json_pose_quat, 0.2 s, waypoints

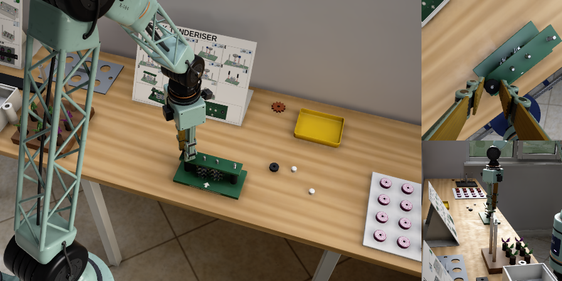R 530 -158 121, 0 0 -100, -74 -67 0, 35. Base. Camera -312 -502 1265, 61 19 -77, 31 -95 1
{"arm": {"position": [0.530, -0.158, 0.121], "rotation": [0.000, 0.915, -0.405, -0.001], "gripper": 0.035}, "base": [0.000, 0.000, 0.000]}

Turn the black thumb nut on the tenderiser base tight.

{"arm": {"rotation": [0.000, 0.915, -0.404, -0.001], "gripper": 0.001}}
